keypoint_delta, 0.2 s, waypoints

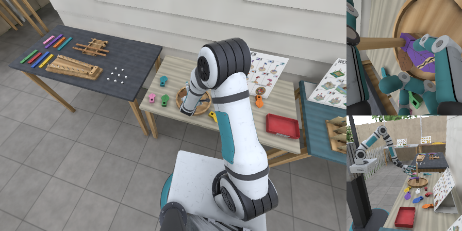R 136 787 573, 23 63 74, -70 64 -32, 93, tips 0 -107 139, 35 -12 147, -12 -17 93, -22 30 146, -97 -32 140. Camera 1649, 0 88 48, 100 0 0

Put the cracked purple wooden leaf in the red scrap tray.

R501511512499499498503493506t500500500i500500500m500500500r499500500l500500500
